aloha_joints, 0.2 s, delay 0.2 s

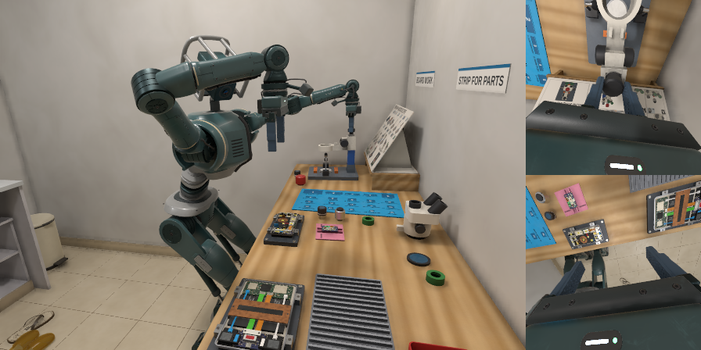R joints -2 125 28 106 -48 100 -150, 336 -343 332, 0 0 -100, 0 -100 0, 110. L joints 112 45 -100 44 -84 104 -7, 561 461 244, 2 1 -100, 11 99 1, 33. Torso joints 265. Base. Camera 493 -1130 484, -23 93 -29, 97 23 -5
[1.948, 0.782, -1.742, 0.769, -1.463, 1.814, -0.130, 0.30, -0.037, 2.190, 0.486, 1.858, -0.844, 1.741, -2.621, 1.00, 0.265, 0.000, 0.000, 0.000]

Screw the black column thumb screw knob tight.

[1.930, 0.787, -1.706, 0.774, -1.485, 1.816, -1.019, 0.00, -0.039, 2.191, 0.487, 1.856, -0.844, 1.740, -2.621, 1.00, 0.265, 0.000, 0.000, 0.000]
